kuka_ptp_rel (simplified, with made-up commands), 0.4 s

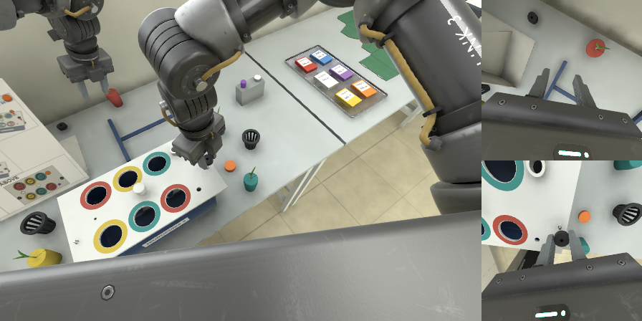R joints 109 -9 -107 109 -65 12 -22, 383 43 988, -1 -1 -100, 76 -65 0, 26. L joints 103 16 -130 55 -79 15 -13, 655 365 985, 0 32 -95, 65 -72 -25, 45. Torso joints 766. Base. Camera 115 -7 1444, 49 -6 -87, -12 -99 0

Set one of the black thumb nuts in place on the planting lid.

R: PTP_REL {A1 -1.55, A2 -0.88, A3 -0.98, A4 -1.11, A5 0.21, A6 -1.28, A7 -1.32}
R: GRIP(0.1)
L: PTP_REL {A1 -5.49, A2 -2.27, A3 1.21, A4 -15.84, A5 -2.45, A6 -3.91, A7 24.42}
